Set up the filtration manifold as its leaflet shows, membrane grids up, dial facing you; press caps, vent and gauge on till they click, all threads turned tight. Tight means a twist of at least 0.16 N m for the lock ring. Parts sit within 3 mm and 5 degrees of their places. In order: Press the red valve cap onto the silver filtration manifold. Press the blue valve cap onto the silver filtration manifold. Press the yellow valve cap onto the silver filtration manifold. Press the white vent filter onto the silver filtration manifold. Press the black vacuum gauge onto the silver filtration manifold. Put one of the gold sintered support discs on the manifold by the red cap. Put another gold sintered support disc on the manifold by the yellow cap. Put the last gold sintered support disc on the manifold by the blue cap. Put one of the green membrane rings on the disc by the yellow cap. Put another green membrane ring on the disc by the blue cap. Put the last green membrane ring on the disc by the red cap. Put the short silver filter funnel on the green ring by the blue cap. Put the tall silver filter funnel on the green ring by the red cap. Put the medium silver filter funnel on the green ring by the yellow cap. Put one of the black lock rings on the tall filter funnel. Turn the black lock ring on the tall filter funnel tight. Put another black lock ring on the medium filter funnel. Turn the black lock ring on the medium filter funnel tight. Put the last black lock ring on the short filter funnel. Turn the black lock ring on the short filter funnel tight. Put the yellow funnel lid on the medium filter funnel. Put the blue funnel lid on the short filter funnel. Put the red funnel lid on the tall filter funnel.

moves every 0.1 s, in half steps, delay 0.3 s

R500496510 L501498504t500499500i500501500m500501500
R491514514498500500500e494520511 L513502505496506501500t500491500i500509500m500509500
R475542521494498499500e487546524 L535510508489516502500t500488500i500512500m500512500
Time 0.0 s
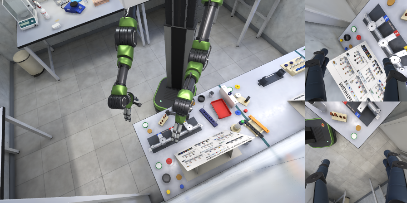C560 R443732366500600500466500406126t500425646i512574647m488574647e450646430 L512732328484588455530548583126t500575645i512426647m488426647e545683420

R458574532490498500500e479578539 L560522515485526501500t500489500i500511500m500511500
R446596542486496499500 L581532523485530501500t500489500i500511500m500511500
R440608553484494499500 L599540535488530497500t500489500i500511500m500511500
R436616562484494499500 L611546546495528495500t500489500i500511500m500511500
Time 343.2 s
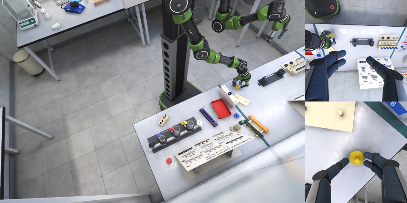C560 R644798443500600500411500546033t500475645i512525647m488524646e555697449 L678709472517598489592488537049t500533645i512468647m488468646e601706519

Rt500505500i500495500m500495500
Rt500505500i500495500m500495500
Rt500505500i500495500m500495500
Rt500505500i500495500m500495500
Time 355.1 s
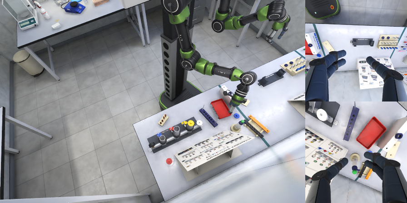C560 R600748369500600500549500587038t500472645i512527647m488527646e537702433 L678709471517598489592488537049t500533645i512468647m488468646e601706519

R498566500e500558498 L498568502e497558503
R498564500e500558498 L498564502e498560502
R498560502e500558498 L498560502e500558500
R498558502e502558498 L498556502e502558498
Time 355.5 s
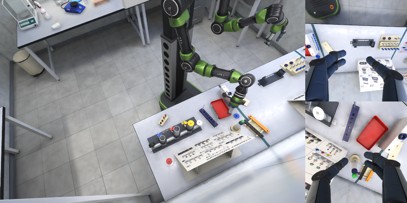C560 R600754369500600500549500587038t500472645i512527647m488527646e537708433 L678715472517598489592488537049t500533645i512468647m488468646e600711520

R500556502e502558498 L498556502e502558498
R500558502e502558498 L498558502e502558498
R500554502e502558498 L498556500e503558497
R498552502e502558498 L498552500e505558497
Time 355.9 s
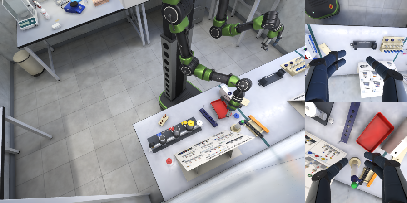C560 R599764369500600500549500587038t500472645i512527647m488527646e537717433 L678725472517598489592488537049t500533645i512468647m488468646e600720520

R498542500e502556498 L498542502e508558491
R498528500e502540498 L498526502e508542493
hold
hold
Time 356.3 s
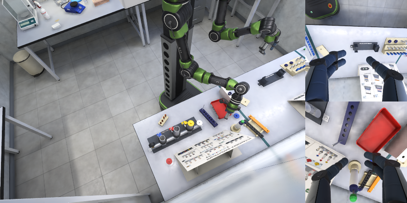C560 R600773369500600500549500587038t500472645i512527647m488527646e537726433 L678734471517598489592488537049t500533645i512468647m488468646e600730520

hold
hold
R517506508
R538512514
